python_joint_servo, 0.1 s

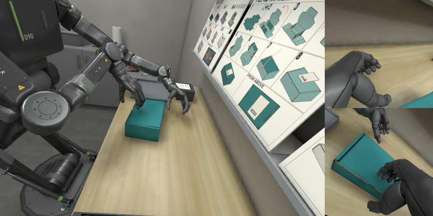R joints 50 12 -68 108 20 -104 71, 414 16 925, -8 -3 -100, 100 -1 -8, 62, tips 15 11 125, 21 89 126, 4 86 125, -12 87 121, -27 86 109. L joints 50 21 -49 52 101 -38 3, 632 64 896, -9 -81 -57, -99 10 0, 65, tips 15 -7 124, 21 -87 125, 4 -87 125, -13 -87 122, -28 -90 109. Torso joints 359. Base. Camera 553 -571 1303, 1 84 -55, 99 7 13
right.servo_j([0.873, 0.213, -1.191, 1.885, 0.350, -1.817, 1.240])
right.gripper.move(0.062)
right.move_thumb(0.015, 0.011, 0.125)
right.move_index(0.021, 0.089, 0.126)
right.move_middle(0.004, 0.086, 0.125)
right.move_ring(-0.012, 0.087, 0.121)
right.move_little(-0.027, 0.086, 0.109)
left.servo_j([0.872, 0.366, -0.859, 0.899, 1.759, -0.661, 0.055])
left.gripper.move(0.065)
left.move_thumb(0.015, -0.007, 0.124)
left.move_index(0.021, -0.087, 0.125)
left.move_middle(0.004, -0.087, 0.125)
left.move_ring(-0.013, -0.087, 0.122)
left.move_little(-0.028, -0.090, 0.109)
torso.move(0.359)
base.move(0.000, 0.000, 0.000)

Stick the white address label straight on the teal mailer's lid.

right.servo_j([0.895, 0.331, -1.165, 1.936, 0.439, -1.676, 1.092])
right.gripper.move(0.042)
right.move_thumb(0.015, 0.021, 0.124)
right.move_index(0.021, 0.078, 0.125)
right.move_middle(0.004, 0.074, 0.125)
right.move_ring(-0.012, 0.074, 0.121)
right.move_little(-0.028, 0.074, 0.109)
left.servo_j([0.904, 0.451, -0.895, 1.008, 1.697, -0.665, 0.183])
left.gripper.move(0.056)
left.move_thumb(0.015, -0.014, 0.124)
left.move_index(0.021, -0.080, 0.125)
left.move_middle(0.004, -0.081, 0.125)
left.move_ring(-0.013, -0.082, 0.122)
left.move_little(-0.028, -0.083, 0.109)
torso.move(0.360)
